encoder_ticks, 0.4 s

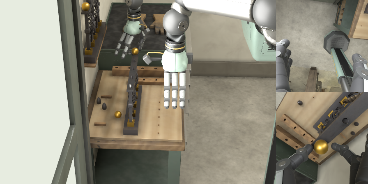R joints 110 41 -123 96 -68 12 97, 555 -277 1109, 0 1 -100, 70 72 0, 39, tips 0 -29 144, 23 93 137, 0 27 147, -23 91 138. L joints 155 58 -142 127 -78 28 -123, 409 338 1268, 0 0 -100, 0 -100 0, 126, tips 0 76 145, 23 -74 147, 0 -74 147, -23 -74 147. Torso joints 920. Base. Camera 479 1578 2025, 3 -85 -52, -100 -3 -1
3297,2519,644,3145,1273,2190,3156,39,0,-29,144,23,93,137,0,27,147,-23,91,138,3808,2703,434,3490,1159,2366,651,126,0,76,145,23,-74,147,0,-74,147,-23,-74,147,920,0,0,2048

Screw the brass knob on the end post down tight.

3324,2509,602,3157,1304,2202,2546,38,0,-29,144,23,101,131,0,27,147,-23,102,130,3809,2703,434,3490,1159,2366,651,126,0,76,145,23,-74,147,0,-74,147,-23,-74,147,920,0,0,2048
